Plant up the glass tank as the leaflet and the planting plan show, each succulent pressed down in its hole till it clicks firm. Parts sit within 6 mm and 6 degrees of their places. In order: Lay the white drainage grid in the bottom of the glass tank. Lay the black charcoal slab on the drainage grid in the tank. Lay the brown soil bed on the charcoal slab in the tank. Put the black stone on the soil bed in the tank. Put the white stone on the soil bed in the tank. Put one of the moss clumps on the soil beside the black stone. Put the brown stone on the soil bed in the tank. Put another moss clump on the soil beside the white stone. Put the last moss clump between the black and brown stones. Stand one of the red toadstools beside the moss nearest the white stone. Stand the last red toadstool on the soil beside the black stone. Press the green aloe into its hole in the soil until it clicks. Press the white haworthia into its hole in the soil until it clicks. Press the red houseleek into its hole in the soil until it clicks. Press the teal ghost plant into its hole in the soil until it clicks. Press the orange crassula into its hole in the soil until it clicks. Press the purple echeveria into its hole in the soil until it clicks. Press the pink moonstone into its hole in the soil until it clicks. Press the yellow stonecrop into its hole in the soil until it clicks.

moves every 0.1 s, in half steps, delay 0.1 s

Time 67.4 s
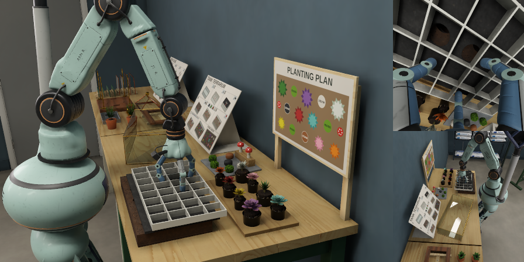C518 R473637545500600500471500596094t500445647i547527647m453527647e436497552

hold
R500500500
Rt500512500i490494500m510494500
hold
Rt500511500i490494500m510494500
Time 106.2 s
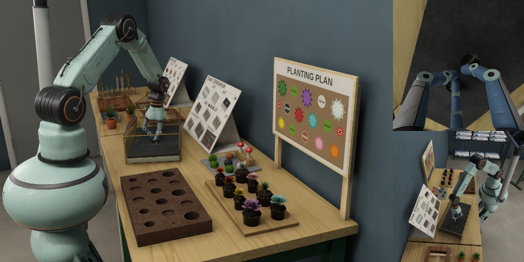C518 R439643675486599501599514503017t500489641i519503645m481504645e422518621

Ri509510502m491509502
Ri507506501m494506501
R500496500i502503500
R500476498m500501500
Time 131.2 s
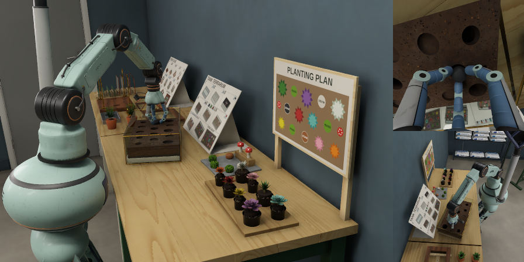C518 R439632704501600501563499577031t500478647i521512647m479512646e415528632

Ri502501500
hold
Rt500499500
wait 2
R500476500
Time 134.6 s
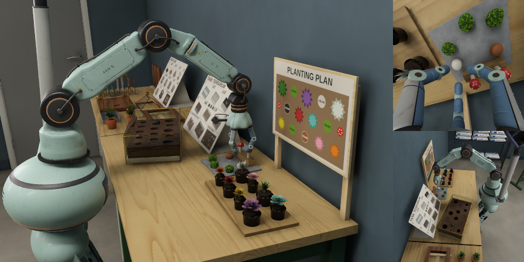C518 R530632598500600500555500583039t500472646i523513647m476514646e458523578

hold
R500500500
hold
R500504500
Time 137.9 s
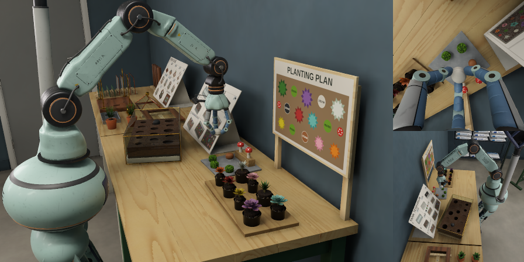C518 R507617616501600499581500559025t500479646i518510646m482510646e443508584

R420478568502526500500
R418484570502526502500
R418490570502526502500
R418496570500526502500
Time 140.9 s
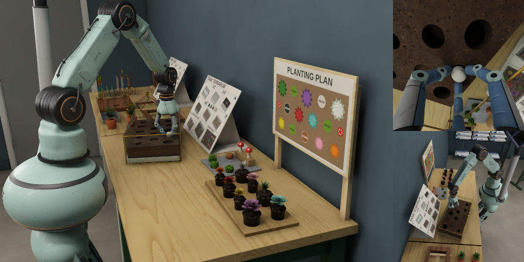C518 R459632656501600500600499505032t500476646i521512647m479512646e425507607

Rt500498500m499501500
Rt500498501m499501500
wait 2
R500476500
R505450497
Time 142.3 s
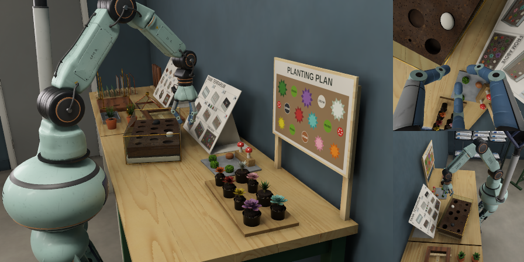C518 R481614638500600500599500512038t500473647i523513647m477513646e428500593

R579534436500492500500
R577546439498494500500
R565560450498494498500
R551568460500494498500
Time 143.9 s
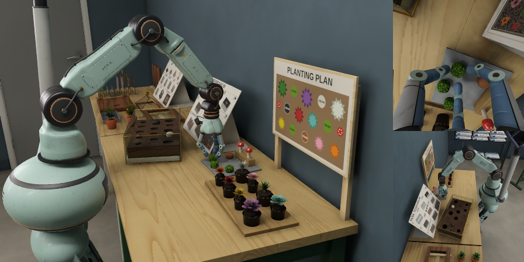C518 R504644620500600500598500520038t500473647i523513647m476513646e451519591

R500518500
hold
hold
Rt500506500i495497500m505498500
Rt500511500i490495500m510495500
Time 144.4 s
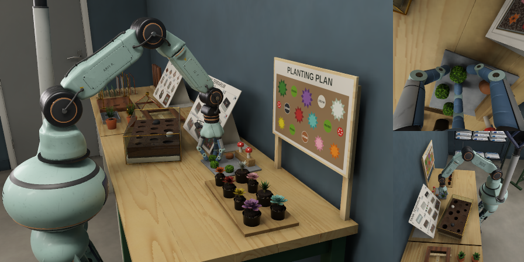C518 R504647620501600500598499520038t500473647i523513647m476513646e452522591

Rm510495500
Rt500502498i496498498m503498498
Rt500505496i492495495m507496495
Rt500508495i489493493m511494493
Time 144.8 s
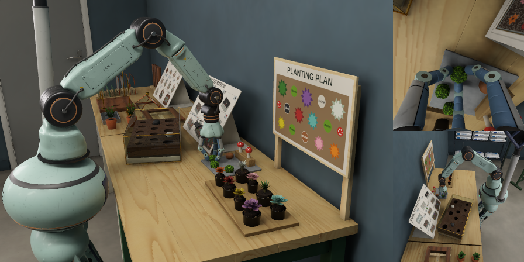C518 R504647620501600500598499520029t500478648i520511648m480512648e452522591

Ri490494494m510494495
Rm510495496
hold
Ri491495496
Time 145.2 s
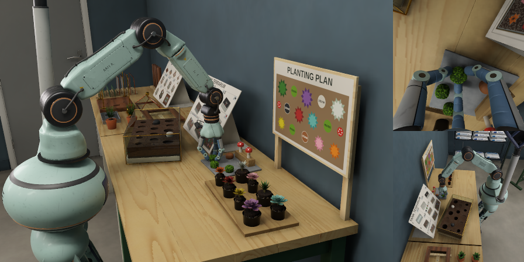C518 R504647620501600500598499520028t500478646i519511646m480511646e452522591

hold
R500496500
R500480500
R497458504
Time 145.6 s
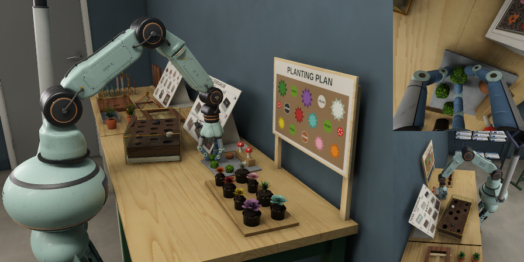C518 R504646620501600500598499520028t500478646i519511646m480511646e452522591

R489438516500502500500
R481428531500504500500
R468430549500504502500
R460438562500504502500
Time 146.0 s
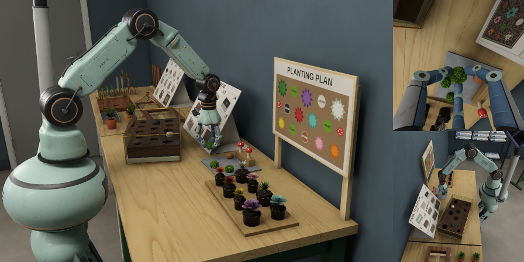C518 R501633625501600500598499518028t500478646i519511646m480511646e446514591

R456446574500504500500
R453454577500504500500
R451462579502506502500
R448468581
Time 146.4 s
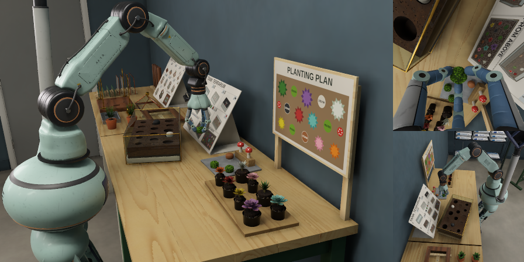C518 R491622640501600500599499515028t500479646i519511646m480511646e438509595

R448472583500504500500
R448476585500504500500
R446482586500504500500
R446486586502504500500
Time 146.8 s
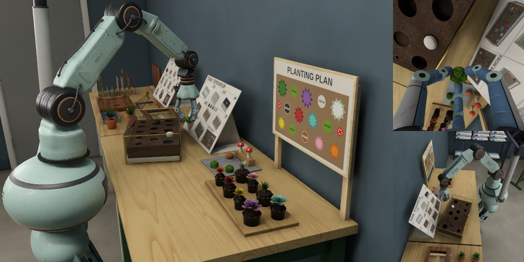C518 R479616658501600500599499512028t500479646i519511646m480511646e431508602

R448490585502504500500
R446496584500504502500
R446504584500506502500
R448514585
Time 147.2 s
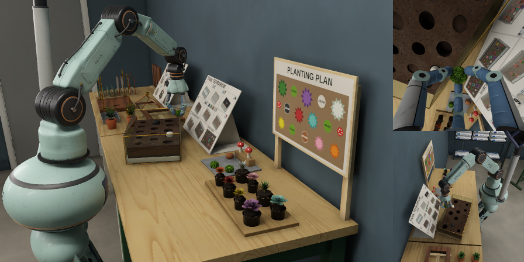C518 R467614677500600500600500508028t500479646i519511646m480511646e426512612

R451528577502504500500
R457540568502504500500
R473544544502504500500
R486540522t500507497i491494496
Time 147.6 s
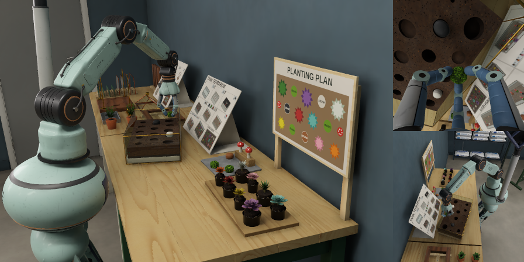C518 R458621693500600500600500505028t500479646i519511646m480511646e422520622

R497524506
hold
hold
hold
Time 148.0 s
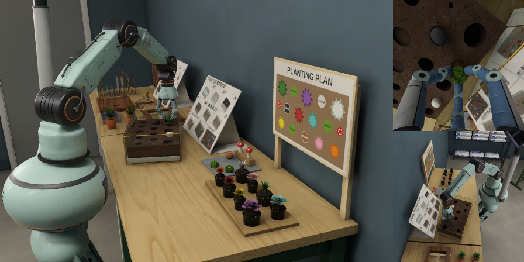C518 R457625694500600500600500504028t500478646i519511646m480511646e422524625

R500516502
R500530502
R500534500
R500528500
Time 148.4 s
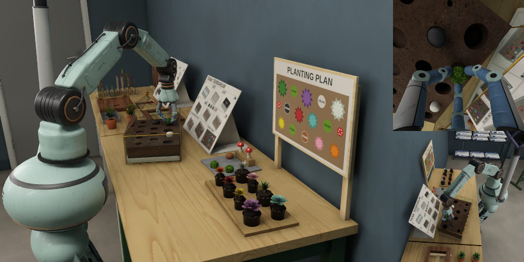C518 R457629695500600500600500505028t500478646i519511646m480511646e423525626

R502514500
hold
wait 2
Rt500504499i496497498m505497498
Rt500499500i499500500m501500500
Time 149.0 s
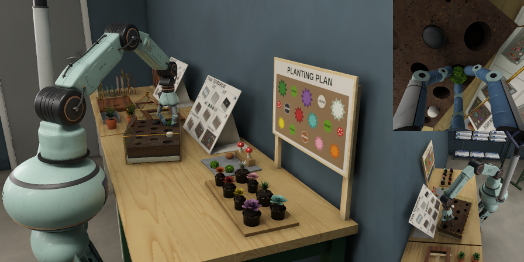C518 R457632695500600501600500505028t500478646i519511646m480511646e423527627

Rt500498500i502501500m498501500
Rt500497500i502502500m497502500
Ri502501500
Rm499501500
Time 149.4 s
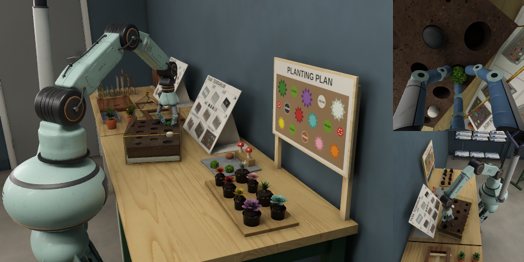C518 R457632694500600501600500505033t500476646i521512646m478512646e423527627

Rt500499500i501501500
Rt500498500i501501500
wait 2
Rm499500500
R498488500
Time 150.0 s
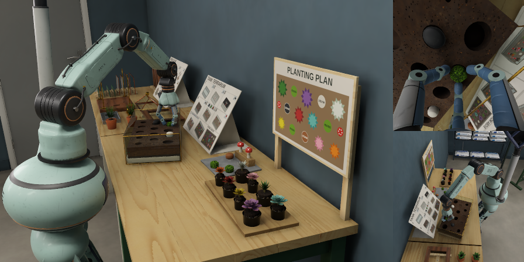C518 R457632694500600501600500505037t500473646i523513646m477513646e423527627

R498466498i501500500
R501448484
R506438462500498500500
R520442440500496500500
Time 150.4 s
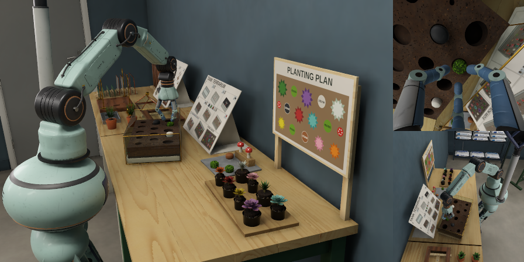C518 R457624692500600501600500505038t500473646i523513646m476513646e423523624

R537454423500496500500
R552466415498496500500
R560478415498494500500
R564488415
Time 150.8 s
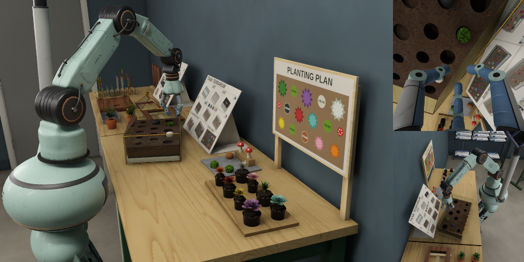C518 R466614675501600501600499508038t500473646i524513646m476513646e424511613

R569494414498496500500
R570500416498496500500
R572504418500496500500
R574508419500496500500
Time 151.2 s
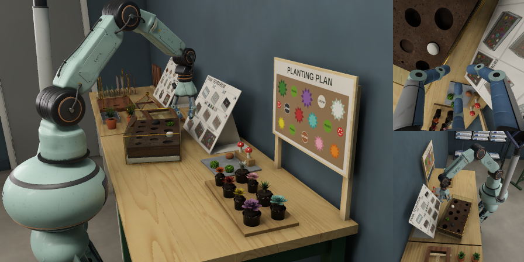C518 R480614657501600501599499511038t500473646i524513646m476513646e429507603

R574512421498496500500
R573518423498494500500i500501500
R575524425
R577528427498496498500
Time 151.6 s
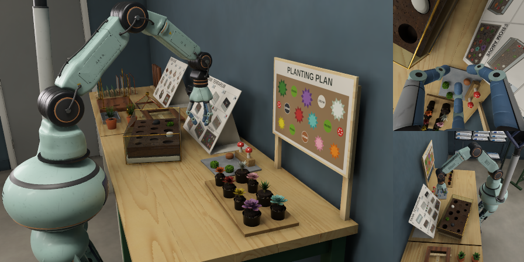C518 R497617640500600501599500515038t500473646i523513646m476513646e437509596

R576536431498496498500
R574544441500496498500
R572554453500496500500
R560556469500496500500
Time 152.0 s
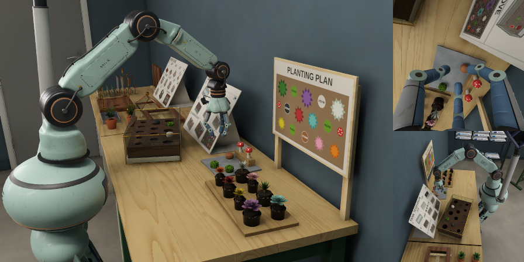C518 R513625626500600500598500518038t500473646i523514646m476513646e448516591

R538550488
R518536499498498498500
R506516503
hold
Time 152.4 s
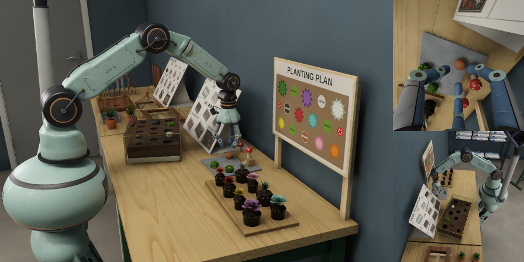C518 R521635624500600500598500520038t500473646i523514646m476513646e455526591

hold
hold
R502518500
R506536501
R506542501
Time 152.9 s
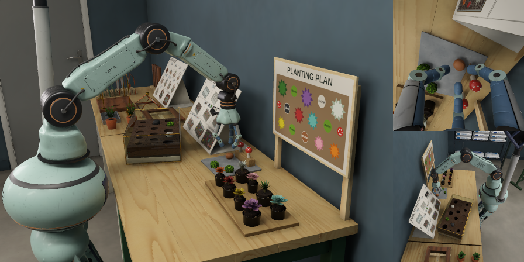C518 R521636624501600500598500520038t500473646i523514646m476513646e456527591

R502540502
R500536500
R500530500
R500516500
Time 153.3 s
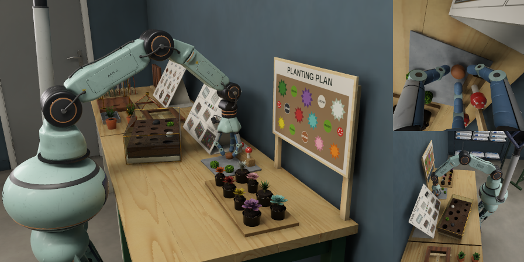C518 R522645624500600500598500520038t500473646i523514646m476513646e458533592

hold
hold
Rt500506500i496497500m504498500
Rt500512500i490494500m510495500
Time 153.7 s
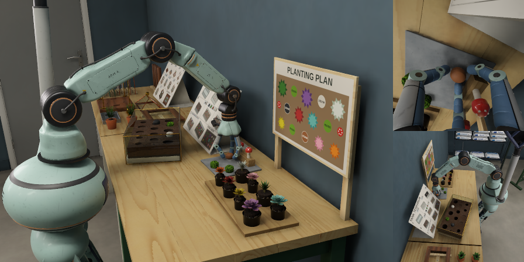C518 R522647624501600500598499520038t500473646i523514646m476513646e459534593

hold
Rt500502499i497498499m503498499
R500502500t500503497i494497496m506496496
Rt500507495i490494493m510494493
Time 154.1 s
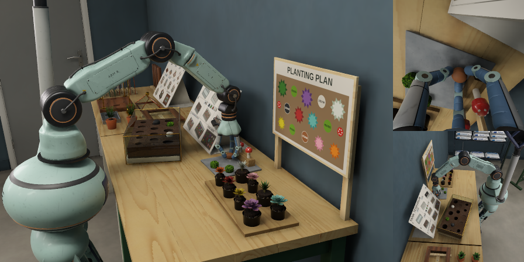C518 R522647624501600500598499520027t500480647i519511647m481511647e459534593

Ri490495495m510495495
Rt500507497i491495496
hold
hold
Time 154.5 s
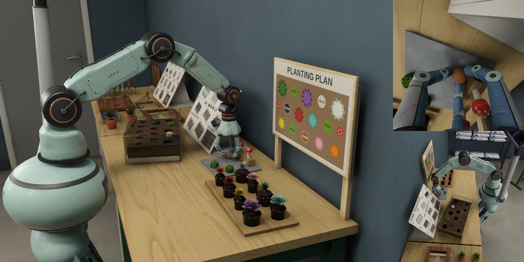C518 R522647624501600500598499520025t500480646i518510646m482510646e459534593

R500476500502498500500m509495496
R498448502502496500500
R489424504500488500500
R476414510498482500500
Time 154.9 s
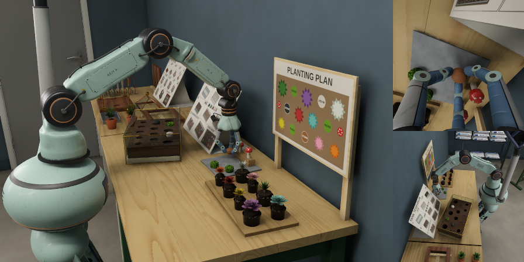C518 R521640624501600501597499522025t500480646i518510646m482510646e458530592

R458410522500480500500
R440418531500478500500
R425434539500478500500
R414450545500478502500
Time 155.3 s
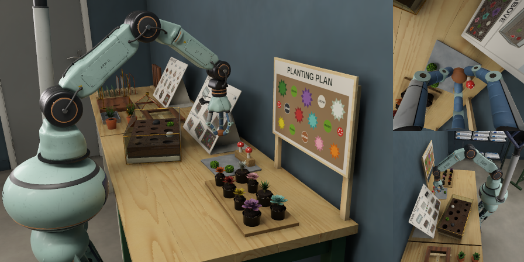C518 R511622629502600501593498538025t500480646i518510646m482510646e448516591

R407464550500478502500
R405476549500478502500
R403486549500478502500
R401490551500476502500
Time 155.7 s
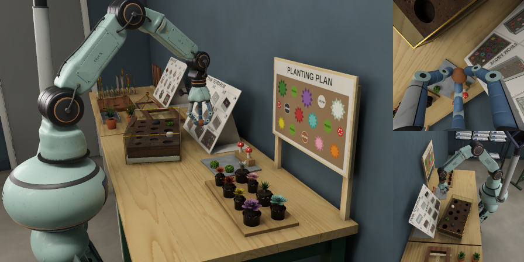C518 R490615640501600501585498552025t500480646i518510646m482510646e435506593

R403496551500476502500
R403504551500478502500
R403508551500478502500
R403510551500478500500
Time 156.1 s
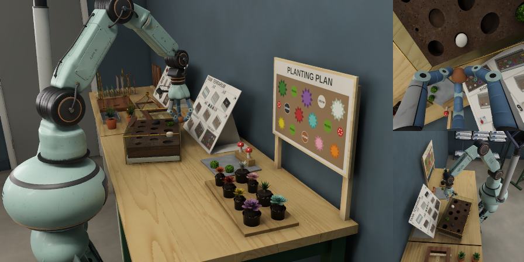C518 R469615651501600500575499567025t500480646i518510646m482510646e425501597

R403512549500478500500
R403516549502478502500
R403520549502478502500
R405522549500478502500
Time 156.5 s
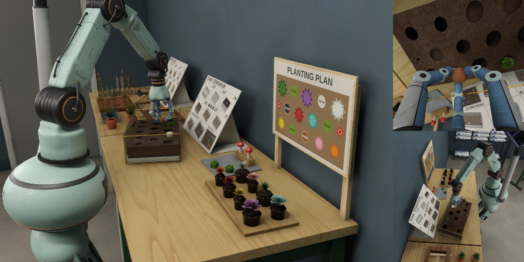C518 R448618661501600501562499578025t500480646i518510646m482510646e416499603

R407524548500478502500
R414526545502480500500
R431524536502484500500
R451518525500488502500
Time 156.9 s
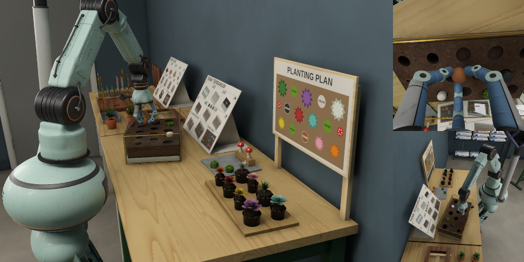C518 R428623671501600501550499587025t500480646i518510646m482510646e409501610

R476510512
hold
R500500500502500500500
hold
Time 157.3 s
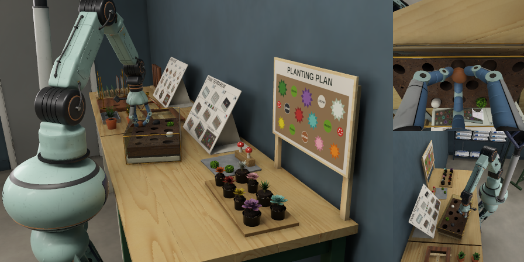C518 R424625674501600500546499589025t500480646i518510646m482510646e407503613

hold
R500516500i490496496m508494496
R500532500
R500534498
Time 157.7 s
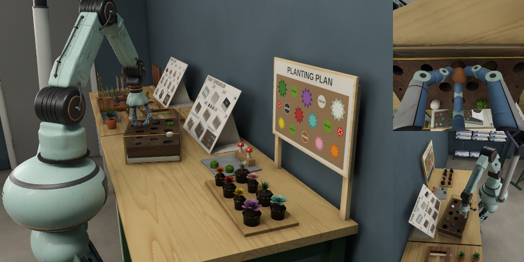C518 R423627674501600501546499589025t500480646i518510646m481510646e407503614

R502526500
R500514500
R500506500
hold
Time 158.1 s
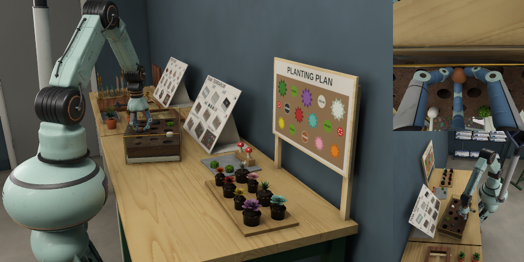C518 R424632674501600501546499589025t500480646i517511646m481510646e408506617

hold
Rt500505498i494496497m507496497
Rt500502499i498499499m503499499
Rt500499500i501501500m499501500
Rt500497500i503502500m497501500
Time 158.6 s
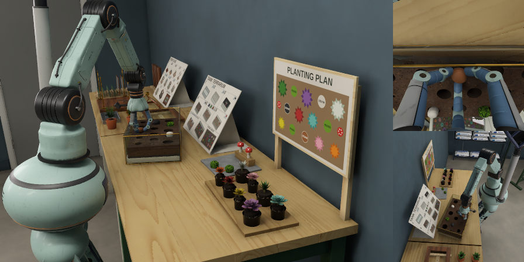C518 R424632674501600501546499589026t500480646i518511646m481510646e408506617

Rt500496500i503502500m497501500
hold
Rt500497500i502501500m499501500
Rt500497500i502501500m499502500
Rt500498501i502501501m499502501
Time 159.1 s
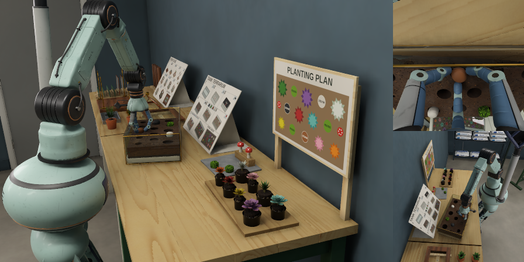C518 R424632674501600501546499589035t500475646i522513646m478512646e408506617

hold
Rt500499501
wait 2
R500476500
R505454497
R522446479
